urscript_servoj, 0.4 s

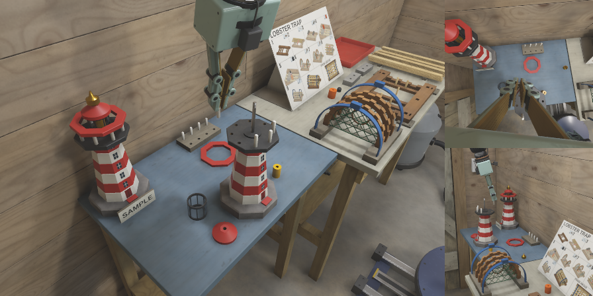R joints -43 47 75 -17 50 -112, 792 617 298, 26 -6 -96, -25 -97 -1, 6. Torso joints 179. Camera 375 1061 664, 52 -57 -64, -74 -67 0
servoj([-0.7588, 0.8193, 1.3169, -0.2984, 0.8731, -1.9487])
rq_move(246)
set_torso([0.179])

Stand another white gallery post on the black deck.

servoj([-0.8232, 0.7693, 1.4365, -0.3115, 0.8321, -1.8632])
rq_move(255)
